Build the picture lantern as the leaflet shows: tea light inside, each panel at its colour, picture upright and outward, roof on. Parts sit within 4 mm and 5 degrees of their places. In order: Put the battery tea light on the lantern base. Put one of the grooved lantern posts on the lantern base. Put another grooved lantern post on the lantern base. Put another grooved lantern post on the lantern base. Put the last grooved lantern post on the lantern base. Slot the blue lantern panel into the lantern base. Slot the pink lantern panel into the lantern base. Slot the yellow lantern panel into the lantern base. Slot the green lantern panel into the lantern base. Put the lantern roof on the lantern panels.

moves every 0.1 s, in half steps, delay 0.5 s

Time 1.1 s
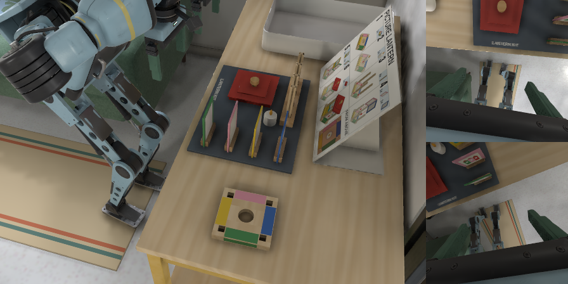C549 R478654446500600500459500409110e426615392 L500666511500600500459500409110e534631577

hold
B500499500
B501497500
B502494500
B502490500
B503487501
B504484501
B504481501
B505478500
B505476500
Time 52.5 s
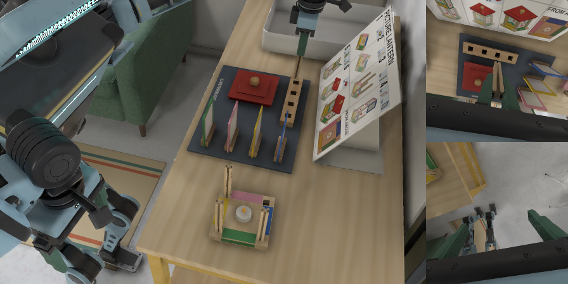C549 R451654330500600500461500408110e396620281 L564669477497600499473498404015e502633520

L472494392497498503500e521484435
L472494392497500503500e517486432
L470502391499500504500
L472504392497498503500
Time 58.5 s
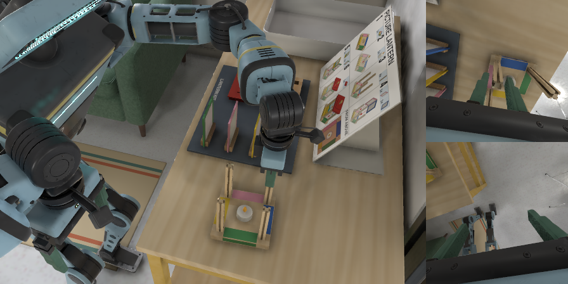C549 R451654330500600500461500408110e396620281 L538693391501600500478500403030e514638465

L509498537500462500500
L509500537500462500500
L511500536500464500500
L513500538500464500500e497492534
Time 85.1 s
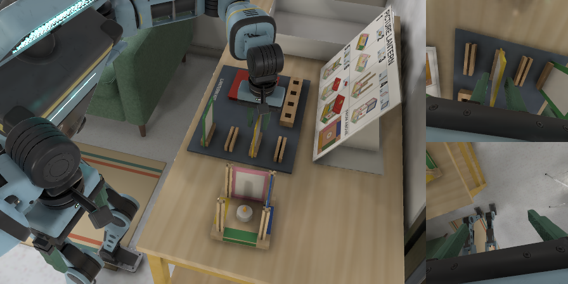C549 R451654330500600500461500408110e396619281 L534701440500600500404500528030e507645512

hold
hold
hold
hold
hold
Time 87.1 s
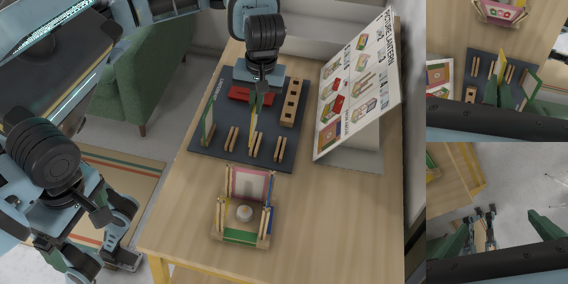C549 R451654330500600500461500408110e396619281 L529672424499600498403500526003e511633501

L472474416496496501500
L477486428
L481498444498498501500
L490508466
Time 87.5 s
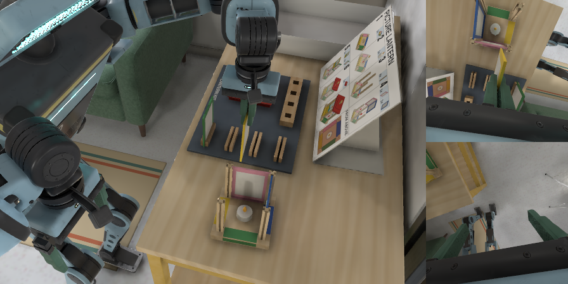C549 R451654330500600500461500408110e396619281 L523664405498600496403499524003e513626484

L496512484498500500500
L499510496
hold
L500500500
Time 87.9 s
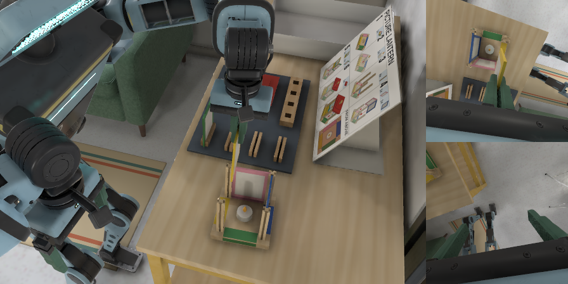C549 R451654330500600500461500408110e396619281 L517659388497600494402499522003e512622467

hold
L498502500
L491512502
L482522506500500498500
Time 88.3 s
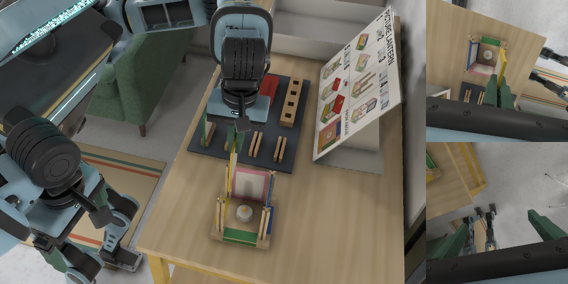C549 R451654330500600500461500408110e396619281 L516661384497600493402499521003e511623463

L482528506
L487528503
L494522500
L500516500e501502504
L501510502
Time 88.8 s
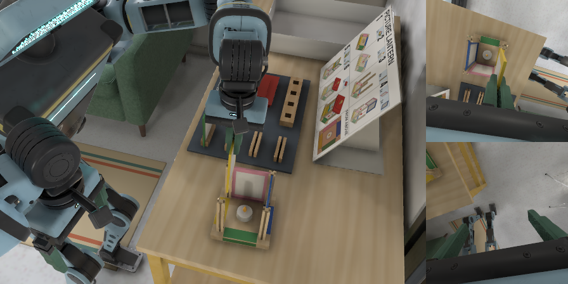C549 R451654330500600500461500408110e396619281 L515663385498600493402499521003e512624464

L500506506
L501508504502500500500
L500510498504500499500
L500516494509500498500
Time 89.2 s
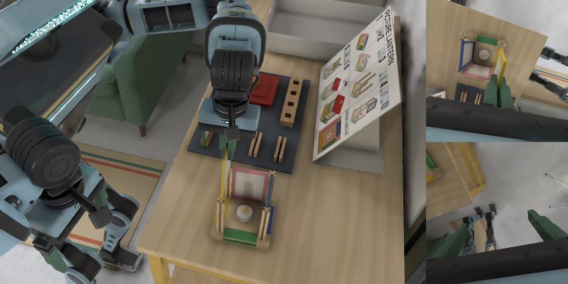C549 R451654330500600500461500408110e396619281 L512668385498600493402500521003e512627465

L502518492509500498500
L501512494
hold
L500500500
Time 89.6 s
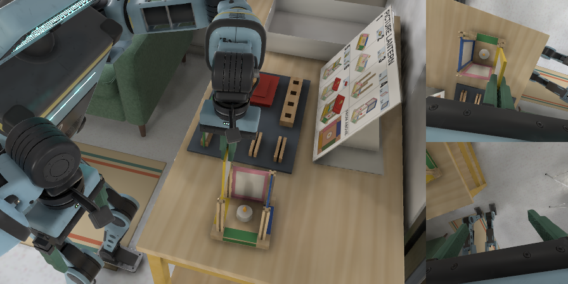C549 R451654331500600500461500408110e396619281 L512670386498600494402500521003e513627466

hold
hold
L494506500502500499500
L490514499
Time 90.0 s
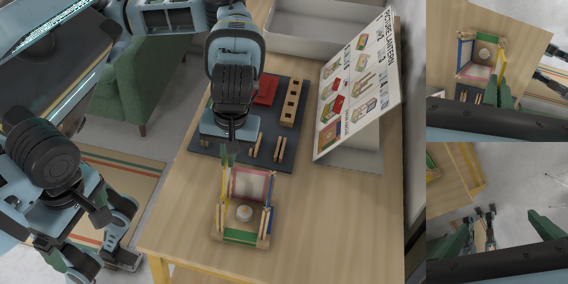C549 R451654330500600500461500408110e396619281 L512673385499600498402500521003e512628462

L492520500
L500526500
L504540499
L504554499
L504564499e504524501
L502566500e504526501
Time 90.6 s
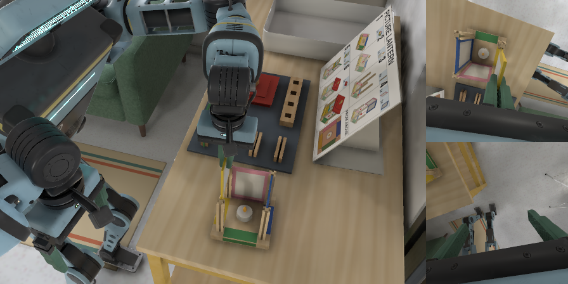C549 R451654330500600500461500408110e396619281 L511674385500600499402500521003e512628462

L502560500
L500552500
L500540500
L500526500
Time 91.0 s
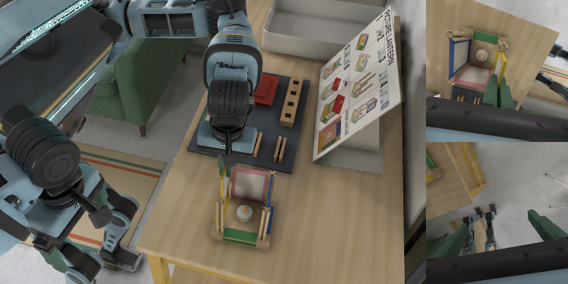C549 R451654330500600500461500408110e396619281 L512682384500600499402500521003e513633462

L500512500
hold
hold
L502504500500500500500
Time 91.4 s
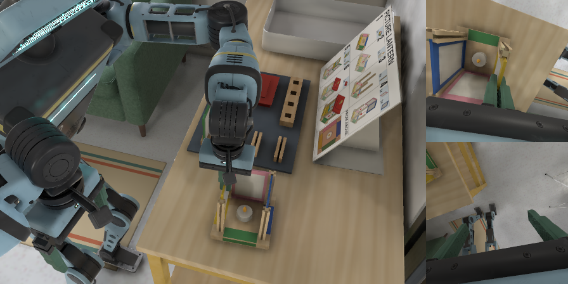C549 R451654330500600500461500408110e396619281 L512696384500600499402500522003e514639462

L502504500500500500515
hold
hold
L500500500
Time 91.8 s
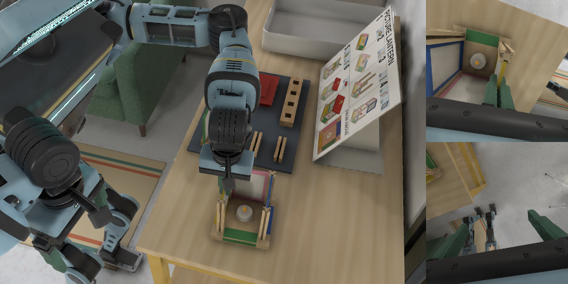C549 R451654330500600500461500408110e396619281 L512698384500600499402500521003e514640462

hold
hold
hold
L500490500500500500512
L500478500
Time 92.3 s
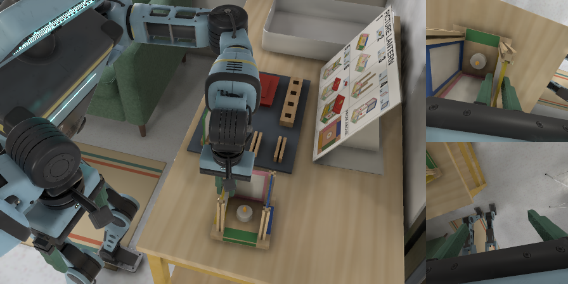C549 R451654330500600500461500408110e396619281 L512699384500600499402500521018e514641462

L500458500
L500442502
L496438515e498464514
L493440533500502500500e500466531
L488454563e503474561
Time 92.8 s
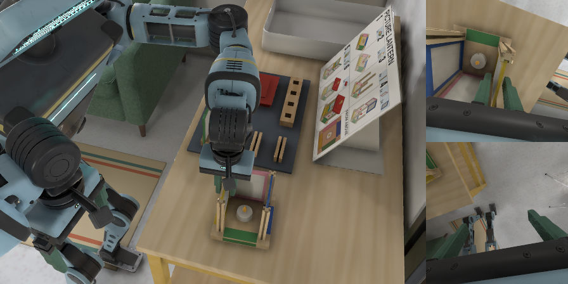C549 R451654330500600500461500408110e396619281 L512698384500600499402500521029e514640462

L483468589e503484585
L482480603502502500500e499492599
L481490607501504502500e493498606
L478500610501504502500
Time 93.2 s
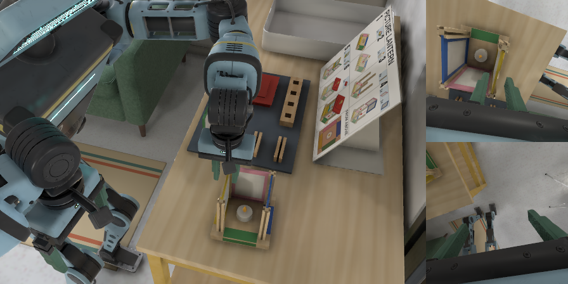C549 R451654330500600500461500408110e396619281 L511686387500600499402500522030e514635463

L478504610
L480510609500504500500
L480516609
L481524607502504500500
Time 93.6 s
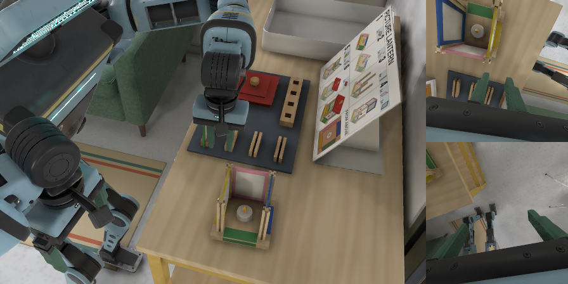C549 R451654330500600500461500408110e396619281 L508679406500600499403501523030e514631480

L481534598e451520595
L487548575e456522573
L492558547e469524548
L496564524
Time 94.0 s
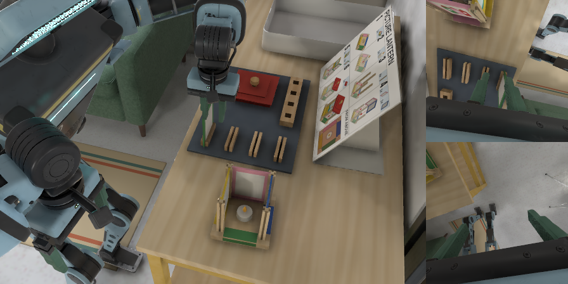C549 R451654330500600500461500408110e396619281 L504680429501600499403501526030e510633503

L500562506
L500548500
L500528500
L500512500
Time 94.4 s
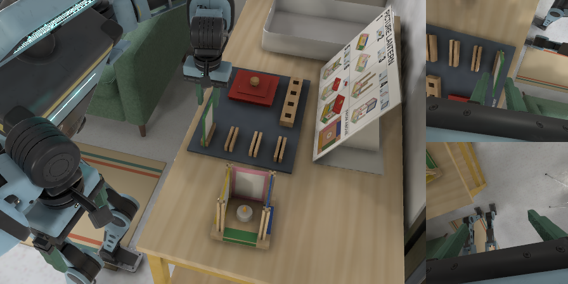C549 R451654331500600500461500408110e396619281 L501689448500600499404501527030e500638524

L500504500
hold
hold
L500500500500502500470
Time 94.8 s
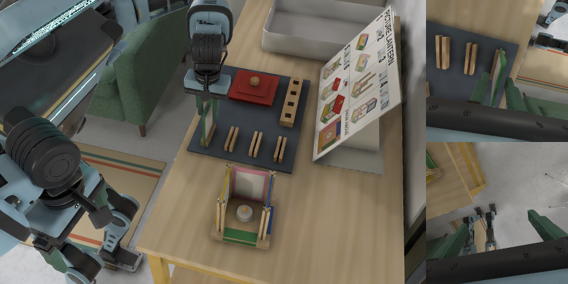C549 R451654330500600500461500408110e396619281 L501700449500600500404500527030e498643527

hold
hold
hold
hold
hold
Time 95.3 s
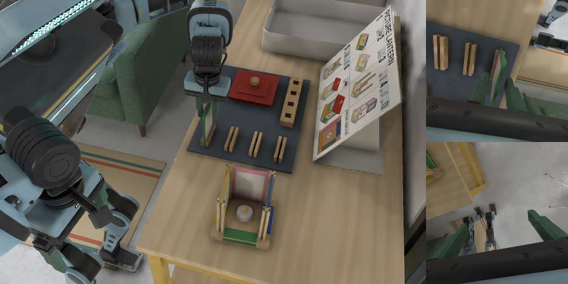C549 R451654330500600500461500408110e396619281 L501701449500600500404500527030e498644527

L500490500
L500478500
L500460498500498500500
L499442496
L502424484500492502500
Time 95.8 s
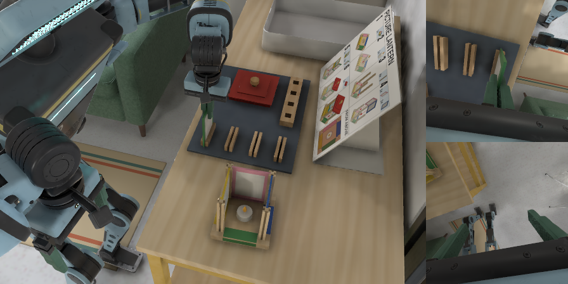C549 R451654330500600500461500408110e396619281 L501701449500600500404500528003e498644527

L507414473500482502500e518456470
L511418457500474500500
L513430448500468500500
L515448442498466501500
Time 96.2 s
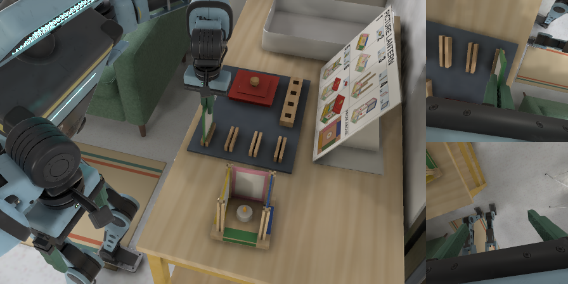C549 R451654330500600500461500408110e396619281 L501695449500600500404500527003e498642527

L515458442498464500500
L515468440498464500500
L515474440498462500500
L517478440498462500500
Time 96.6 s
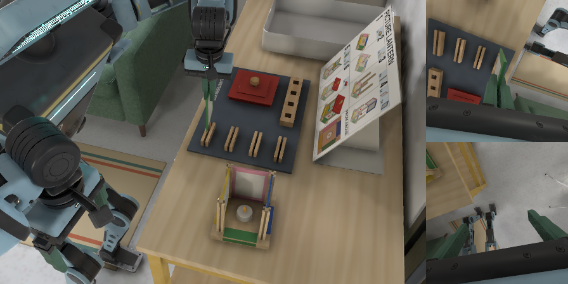C549 R451654330500600500461500408110e396619281 L502678442500600499401500513003e502634521

L517480440496464499500e511476449
L515484440496464499500
L515486440499462498500
L517488440499462498500
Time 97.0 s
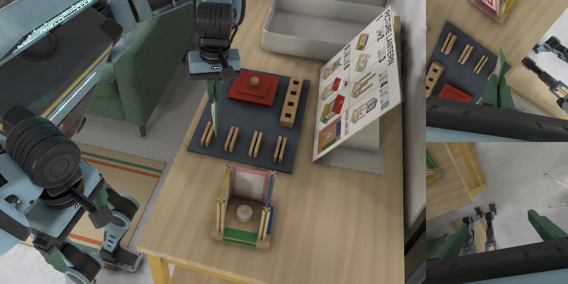C549 R451654330500600500461500408110e396619281 L506669429500600498401500486003e507628508

L518490439498464500500
L515490440498464500500
L515490440499464498500
L515490440497462497500e496478445
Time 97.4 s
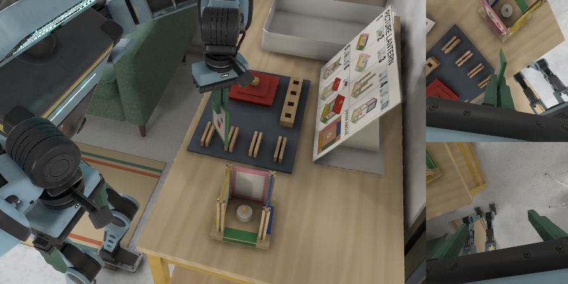C549 R451654330500600500461500408110e396619281 L509665416501600497409500459003e510623496

L517492440497462497500e494480443
L517492440499464498500
L517492440498464500500
L517494440499462498500
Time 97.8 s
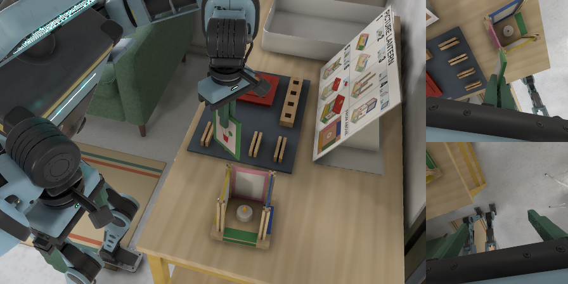C549 R451654330500600500461500408110e396619281 L513663403503600497424500435003e511620483

L515494440499462498500
L515496442499464498500
L515498448499468498500
L512502462499476498500
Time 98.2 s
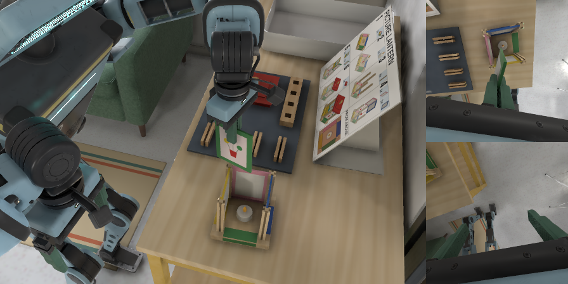C549 R451654330500600500461500408110e396619281 L516661390505600497445500417003e510617470

L506506477499486498500
L503504488498494500500
hold
L500500500500500500500
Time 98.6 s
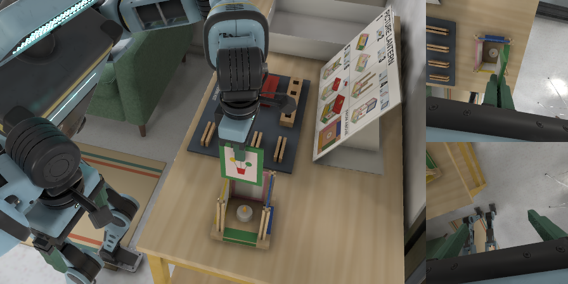C549 R451654330500600500461500408110e396619281 L519660377507600498470500405003e508616456

hold
L500502500
L499510489
L499520481
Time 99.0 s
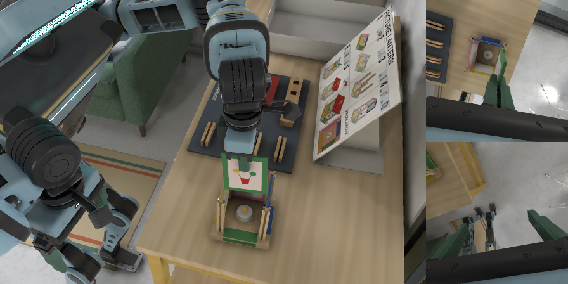C549 R451654330500600500461500408110e396619281 L521661373508600498479500402003e506616450

L499528481
L499528487e499506489
L497522495
L498514500
L498510501
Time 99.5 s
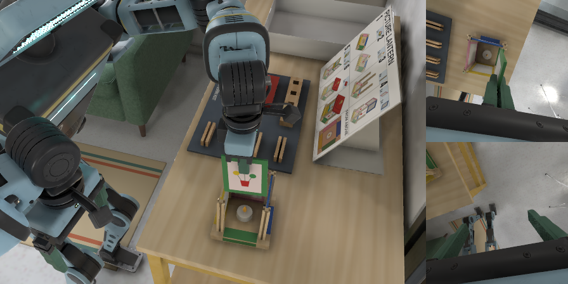C549 R451654331500600500461500408110e396619281 L520663372508600498479500402003e506617449

L496506501500500502500
L498506500501500502500
L502510500501500504500
L506516501502500507500
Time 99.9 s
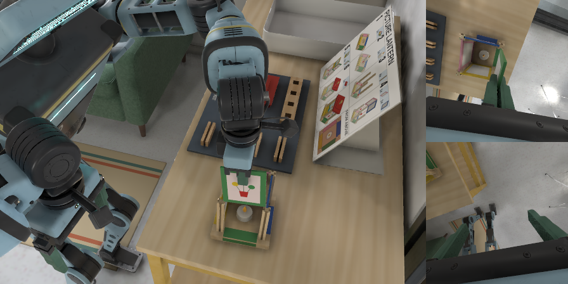C549 R451654330500600500461500408110e396619281 L520668369508600498479500402003e505619447

L508520502502500509500
L506514501
hold
hold
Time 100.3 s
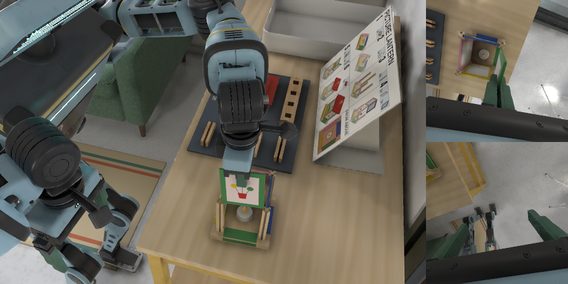C549 R451654330500600500461500408110e396619281 L520670369506600499479500402003e506620447

hold
L501506494500500502500
L502514490501500502500
L502522492501500502500
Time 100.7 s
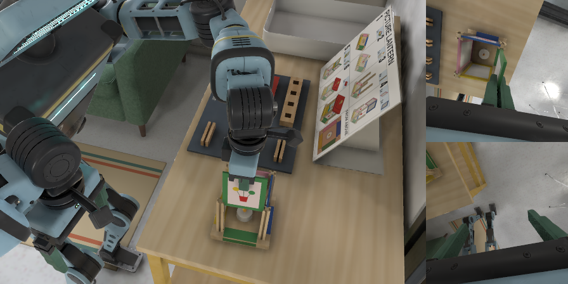C549 R451654330500600500461500408110e396619281 L521673370502600500479500402003e506623446

L502526499
L503540505
L502554507
L501564504e509530506
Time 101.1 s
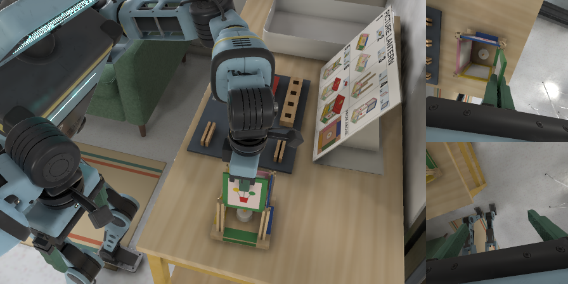C549 R451654330500600500461500408110e396619281 L521674369501600499479500402003e506623446

L500566500e506526501
L500562500
L500552500
L500538500
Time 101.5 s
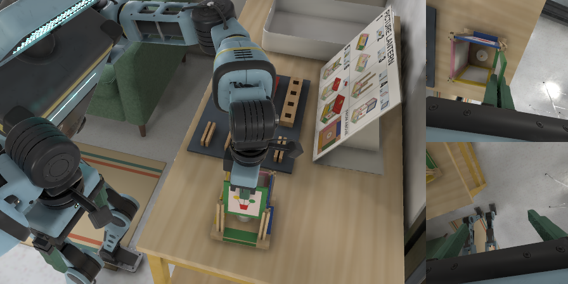C549 R451654330500600500461500408110e396619281 L521681369500600500479500402003e507626445

L500526500
L500512500
hold
L500500500
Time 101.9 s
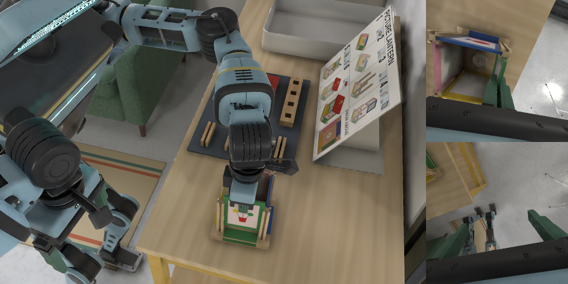C549 R451654330500600500461500408110e396619281 L521694369500600500479500402003e508633445

hold
L500500500500500500515
hold
hold
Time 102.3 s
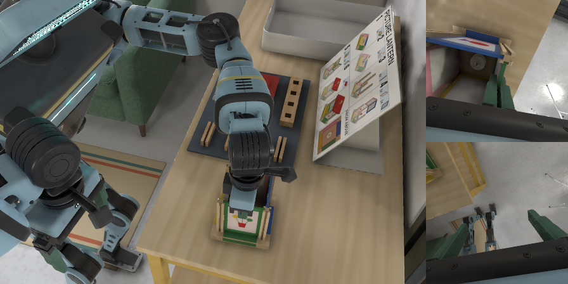C549 R451654330500600500461500408110e396619281 L521699369500600500479500402003e509636445

hold
hold
hold
L500490500500500500532
L500480500
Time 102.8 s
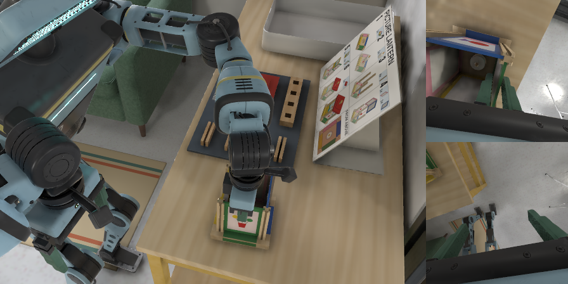C549 R451654330500600500461500408110e396619281 L521699369500600500479500402018e509636445

L500462500
L500448502
L501444513e500468516
L503450530e507468531
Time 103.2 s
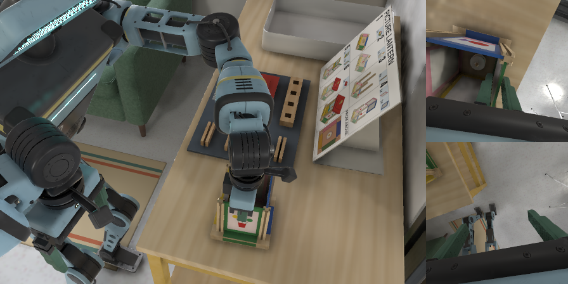C549 R451654330500600500461500408110e396619281 L521699369500600500479500402020e509636445

L506464557e514476559
L510478583500498500500e520484582
L512490598e519488596
L512498604500498502500e513492601
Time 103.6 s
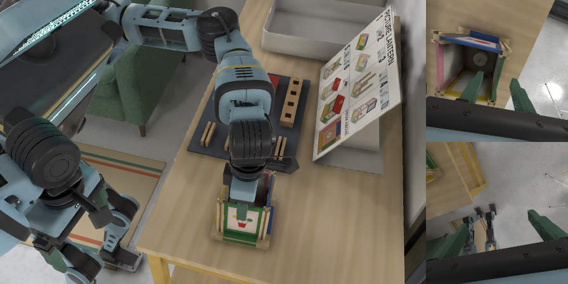C549 R451654330500600500461500408110e396619281 L521690370500600500479500402050e508633446

L511506608501498502500
L511508608502498500500
L512510606500498500500
L512514606
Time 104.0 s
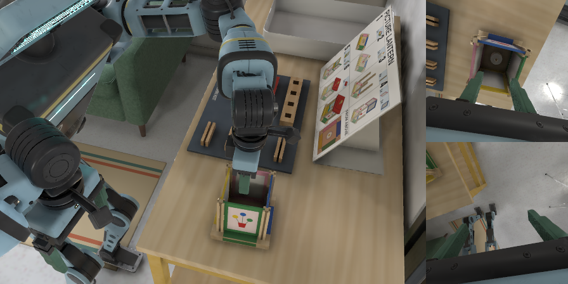C549 R451654330500600500461500408110e396619281 L523683383501600500480500402050e511627458

L512516606501498502500e483512597
L512518606502496500500e476510595
L512518606e470512593
L511520608e464516592
